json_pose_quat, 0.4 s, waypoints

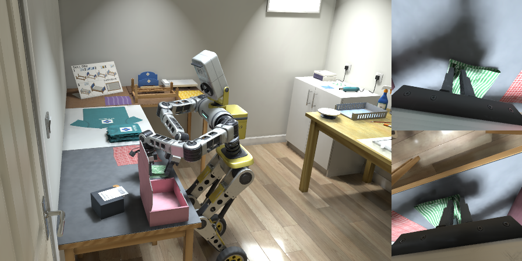R 372 168 24, 37 -3 -93, 8 100 0, 15. L 461 151 23, -7 1 -100, -8 -100 0, 15. Base. Camera 765 1812 955, -29 -88 -38, -95 30 4
{"right": {"position": [0.372, 0.168, 0.024], "rotation": [0.189, 0.038, 0.981, -0.008], "gripper": 0.015}, "left": {"position": [0.461, 0.151, 0.023], "rotation": [0.002, -0.999, 0.038, 0.037], "gripper": 0.015}, "base": [0.000, 0.000, 0.000]}

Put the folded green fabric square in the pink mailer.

{"right": {"position": [0.373, 0.183, 0.029], "rotation": [0.188, 0.039, 0.981, -0.007], "gripper": 0.016}, "left": {"position": [0.463, 0.177, 0.018], "gripper": 0.016}}
